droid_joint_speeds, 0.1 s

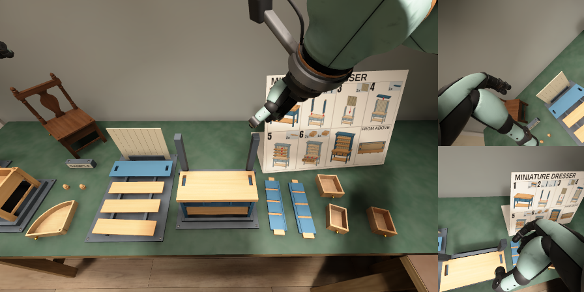R joints 113 64 -63 124 -118 112 -79, 418 -72 311, -8 53 -85, 69 -58 -43, 32, tips 13 8 95, 13 70 95, 5 37 62. L joints 87 99 -26 117 139 -119 86, 419 316 409, 0 0 -100, -100 0 0, 81, tips 13 10 103, 18 -89 104, 3 -90 105. Torso joints 187. Base. Camera 181 0 523, 66 -1 -75, -1 -100 0

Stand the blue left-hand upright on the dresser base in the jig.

[-0.43, 0.18, 0.27, 0.01, 0.20, -0.07, 0.97, 0.75, 0.000, 0.013, 0.005, -0.003, -0.022, 0.002, 0.000, 0.000, 0.000, 0.00, 0.00, 0.00, 0.00, 0.00, 0.00, -0.01, 0.00, 0.000, 0.000, 0.000, 0.000, 0.000, 0.000, 0.000, 0.000, 0.000, 0.000, 0.000, 0.000, 0.00]
